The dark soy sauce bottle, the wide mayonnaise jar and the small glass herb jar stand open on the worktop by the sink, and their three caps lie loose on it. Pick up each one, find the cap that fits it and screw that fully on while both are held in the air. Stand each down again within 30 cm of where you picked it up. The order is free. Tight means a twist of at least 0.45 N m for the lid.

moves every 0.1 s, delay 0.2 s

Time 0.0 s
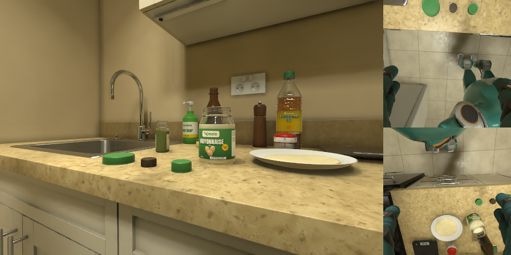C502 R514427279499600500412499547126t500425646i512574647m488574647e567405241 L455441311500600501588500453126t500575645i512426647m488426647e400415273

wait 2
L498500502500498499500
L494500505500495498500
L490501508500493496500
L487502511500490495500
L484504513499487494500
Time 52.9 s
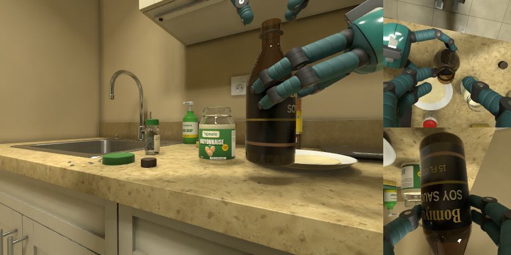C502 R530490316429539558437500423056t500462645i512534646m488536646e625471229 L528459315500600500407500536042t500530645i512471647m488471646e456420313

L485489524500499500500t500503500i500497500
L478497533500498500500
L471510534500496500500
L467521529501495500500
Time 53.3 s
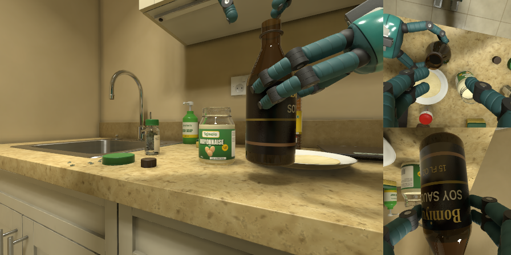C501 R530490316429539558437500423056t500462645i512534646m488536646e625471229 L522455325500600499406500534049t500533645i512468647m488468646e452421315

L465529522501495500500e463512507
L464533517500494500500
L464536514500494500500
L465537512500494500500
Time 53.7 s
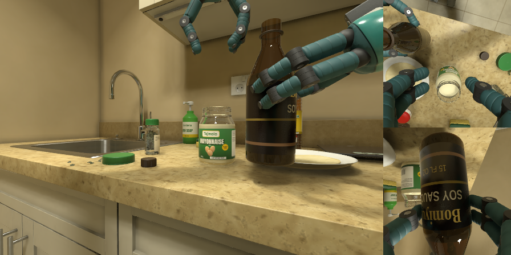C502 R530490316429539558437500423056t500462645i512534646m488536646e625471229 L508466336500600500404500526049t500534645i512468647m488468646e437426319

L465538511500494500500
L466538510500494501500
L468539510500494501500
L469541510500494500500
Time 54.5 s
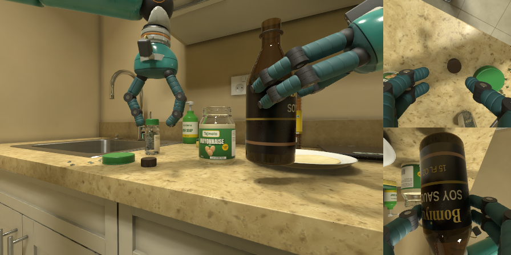C502 R530490316429539558437500423056t500462645i512534646m488536646e625471229 L481501345500600500401500511049t500534645i512468647m488468646e411442318

L497515500
hold
hold
hold
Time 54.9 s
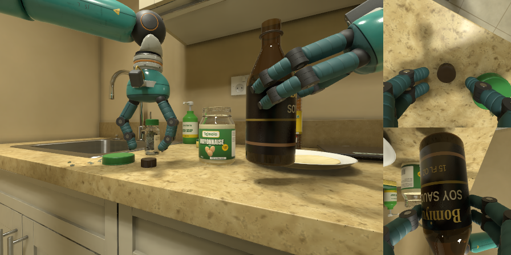C502 R530490316429539558437500423056t500462645i512534646m488536646e625471229 L479509346500600500401500510049t500534645i512468647m488468646e410444318

hold
L500509501t500496500i500504500m500504500
L500518501t500495500i500505500m500505500
L500520500t500495500i500505500
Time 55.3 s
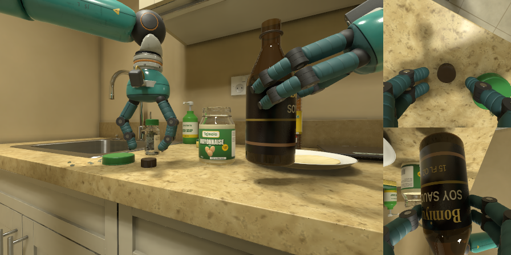C502 R530490316429539558437500423056t500462645i512534646m488536646e625471229 L479509346500600500401500510049t500533645i512468647m488468646e410444318

L500516500t500495500i500505500m500505500
L500509500t500495500i500505500m500505500
Lt500495500i500505500m500505500
Lt500495500i500505500m500505500
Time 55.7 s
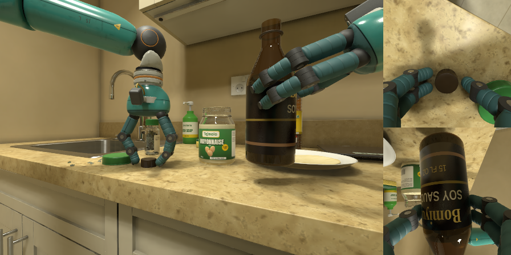C502 R530490316429539558437500423056t500462645i512534646m488536646e625471229 L479517346500600500401500510035t500526645i512474647m488474646e410446320

Lt500495500i500505500m500505500
Lt500495500i500505500m500504500
Lt500501500i500505500m500499500
Lt500495498i500504499m500504499
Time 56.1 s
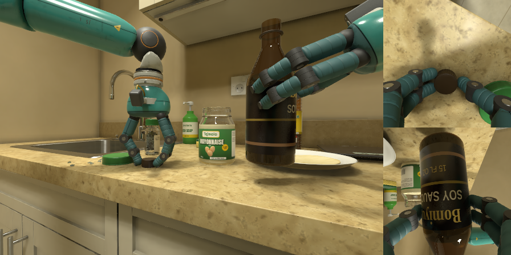C502 R530490316429539558437500423056t500462645i512534646m488536646e625471229 L479517346500600500401500510026t500522646i512479647m488478647e410446320

Lt500483494i500511496m500512496
Lt500474488i500518492m500519493
Lt500476489
Lt500476489i500519493m500520493
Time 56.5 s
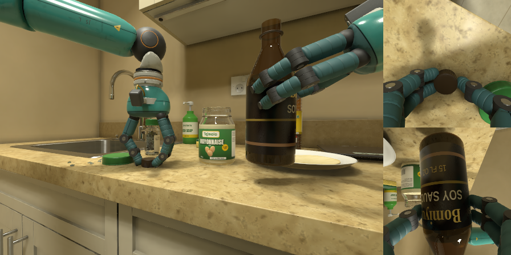C502 R530490316429539558437500423056t500462645i512534646m488536646e625471229 L479517346500600500401500510022t500519645i512481646m488479646e410446320

Li500520492
Lt500476489
Li500521492
L500498500
L501487499
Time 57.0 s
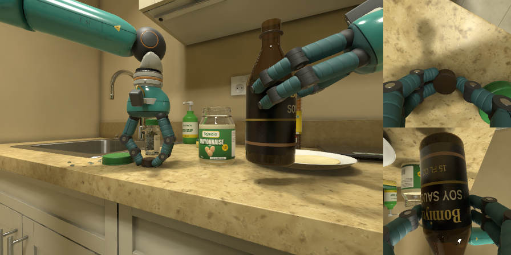C502 R530490316429539558437500423056t500462645i512534646m488536646e625471229 L479517346500600500401500510022t500519645i512481646m488480646e410446320

L503474498
L508462495500501500500m500521492
L515454490500503500500t500475488
L521451486500504500500t500474488i500522491e515481499
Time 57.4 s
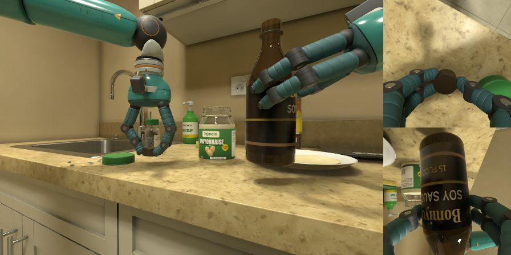C502 R530490316429539558437500423056t500462645i512534646m488536646e625471229 L481507345500600500401500511021t500519645i512481646m488481646e411444319

L524453484500505500500t500474487e519479499
L526455483500506500500e523480500
L527456482499506500500e525481500
L527456482499506500500e527479498
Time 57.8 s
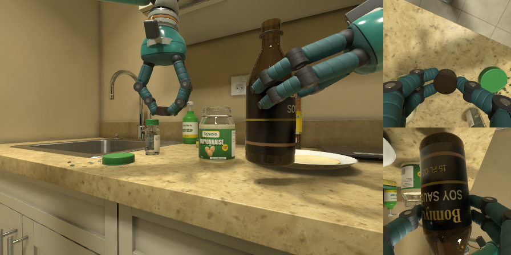C502 R530490316429539558437500423056t500462645i512534646m488536646e625471229 L491486338500600500402500518021t500519644i512481646m488481646e418435319

L528456481500506500500
L529457480500506500500
L530459479500506500500
L534464478500505500500
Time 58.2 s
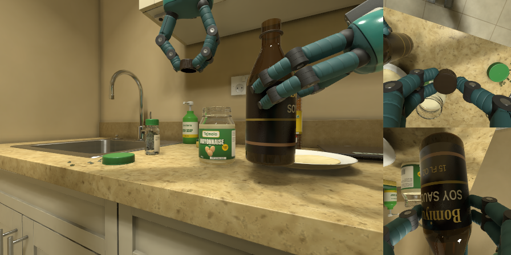C502 R530490316429539558437500423056t500462645i512534646m488536646e625471229 L501469331500600500403500526021t500518644i512481646m488481646e427428318

L537471475500505500500
L539482473500504500500
L538494475
L531504483500501500500
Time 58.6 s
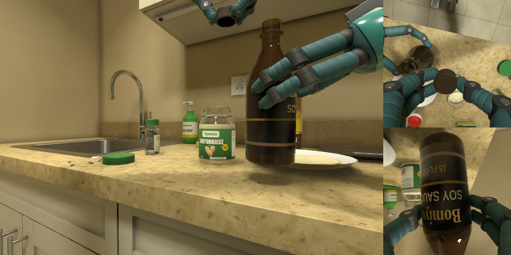C502 R530490316429539558437500423056t500462645i512534646m488536646e625471229 L518454319500600500406500534021t500518644i512481646m488481646e447419314

L521510491
L510508497
hold
hold
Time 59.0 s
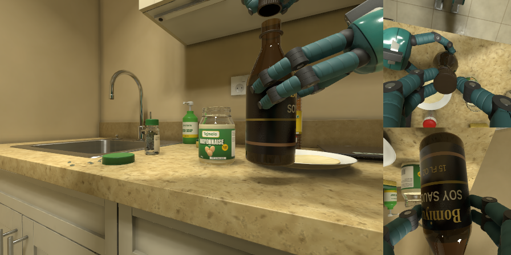C502 R530490316429539558437500423056t500462645i512534646m488536646e625471229 L528457313499600500406499535021t500518644i512481646m488481646e456419313

L500499500500500499500
L500500500
L500502502
L500504503
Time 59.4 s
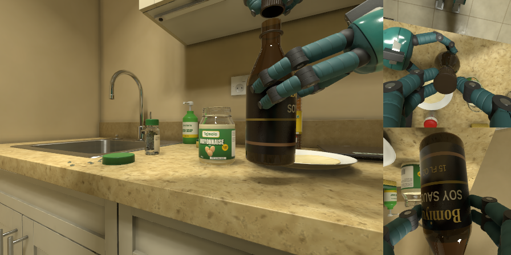C502 R530490316429539558437500423056t500462645i512534646m488536646e625471229 L528457313500600500406500535021t500518644i512481646m488481646e456419313

L501506503
L501506503500501500500
L501505503500508500500
L500505502500516500500
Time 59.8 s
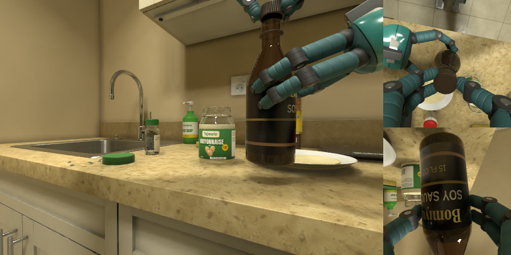C502 R530490316429539558437500423056t500462645i512534646m488536646e625471229 L529459315500600500407500536021t500518644i512481646m488481646e456420314

L500505501501526500500t500475488i500523490m500521491e500504503
L500504500500531500500e500504503
L500502499500521500500e501503503
hold
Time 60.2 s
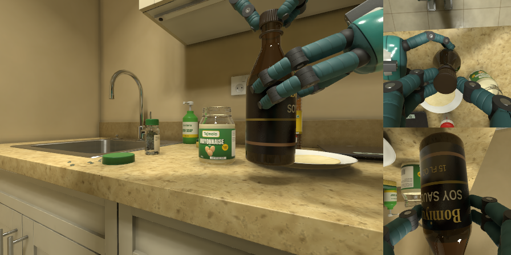C502 R530490316429539558437500423056t500462645i512534646m488536646e625471229 L529461316500600500425500566021t500518644i512481646m488481646e456422315

hold
hold
L500502500
L500505500500502500500
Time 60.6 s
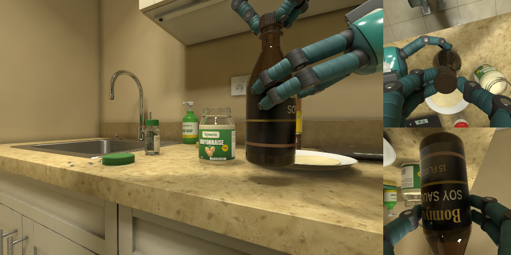C502 R530490316429539558437500423056t500462645i512534646m488536646e625471229 L529462315500600500429500570021t500519644i512481646m488481646e456422316

L500504500500515500500
L500502500500531500500
L500501500500544500500
L501501500500552500500
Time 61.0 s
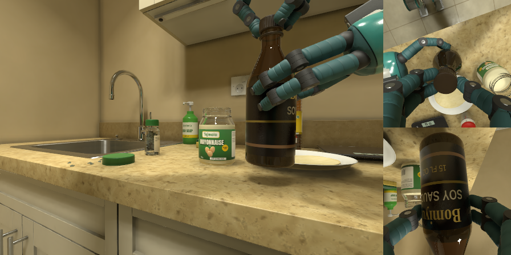C502 R530490316429539558437500423056t500462645i512534646m488536647e625471229 L529463316500600500447500585021t500519645i512481646m488481645e456424317

L501501500500555500500
L501501500500555500500m500519493
L501501500500555500500e502502501
L501501500500556500500
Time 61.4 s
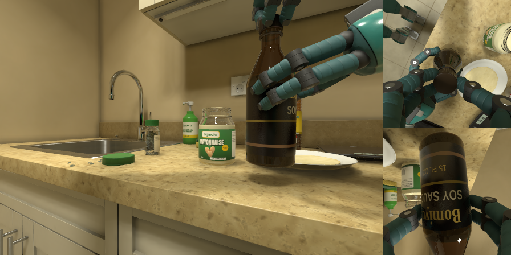C502 R530490316429539558437500423056t500462645i512534646m488536647e625471229 L529463316500600500523500597021t500519645i512481646m488481645e458429320

L501501499500556500500e500501500
L501502499500555500500e500501500
L501501499500555499500e499498499
L501500499500555499500e499500500
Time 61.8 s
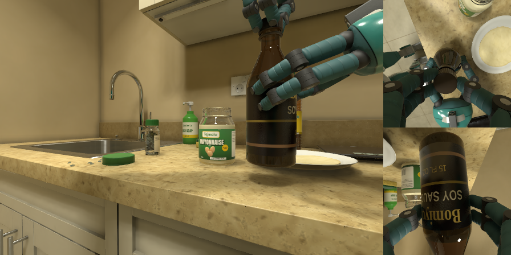C502 R530490316429539558437499423056t500462645i512534646m488536647e625471229 L529463316500600500588500548021t500519645i512481646m488481646e459429320

L500500499500555499500e499498499
L500501499500555500500e500500500
L500500499500555499500e501501501
L501501499499555499500e500501501
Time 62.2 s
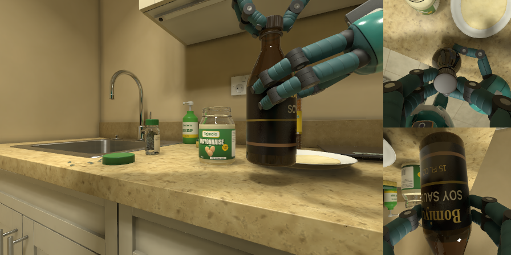C502 R530490316429539558437499423056t500462645i512534646m488535647e625471229 L529463315499600500595501468021t500519645i512481646m488481646e459429320

L500501499499555499500e500501501
L500500499499555499500e499500500
L500501499499556499500e499500500
L500500499500554499500e499499500
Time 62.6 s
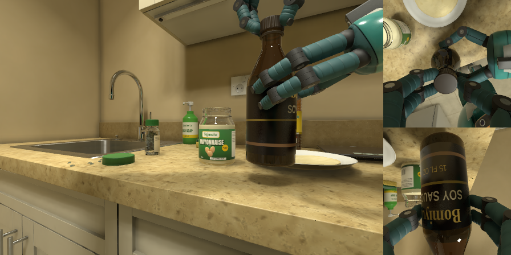C502 R530490316429539558437499423056t500462645i512534646m488535646e625471229 L529463315500600500540500408021t500519645i512481646m488481646e459429320

L499500499500549500500
L499500500499544500500e500502501
L500501500499537500500e498499499
L499500500499530500500
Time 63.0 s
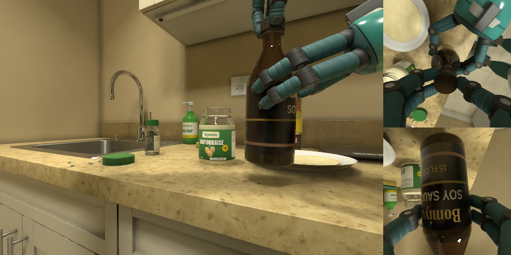C502 R530490316429539558437499423056t500462645i512534646m488535646e625471229 L529463315500600501467501406021t500519645i512481646m488482645e458429320

L499499499499525500500
L500500500499522500500e500502501
L500501500499520500500e498495497
L499500499499520500500
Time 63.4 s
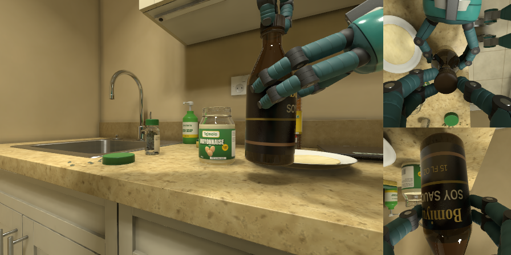C502 R530490316429539559436499423056t500463645i512535647m488536647e625470229 L529463315500600500434500425021t500520645i512481646m488482645e458430320

L499500499500516500500
L500500500500510500500t500473487i500525489m500514494
L500500500500508501500
L500500500500508501500e500497498
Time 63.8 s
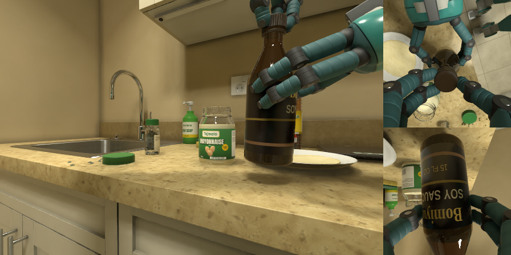C502 R530490316429539559436499423056t500463645i512535647m488536647e625470229 L529463315500600500419500441020t500519645i512479646m488485645e458429320

L500500499499507500500
L500500499499508500500
L500500500500513500500
L500500500500517500500i500527489m500512496
